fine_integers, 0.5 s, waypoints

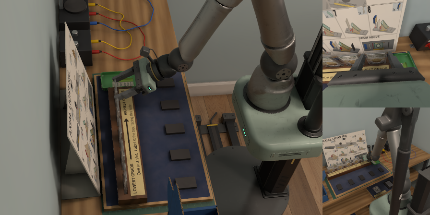R 555 -1 919, 86 0 -51, 0 -100 1, 68. Camera 642 1015 2043, -15 -63 -76, -99 14 7
55494,-53,91892,27212,19,15584,6772

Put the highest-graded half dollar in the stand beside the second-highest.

54158,-73,93014,27944,0,14302,6772
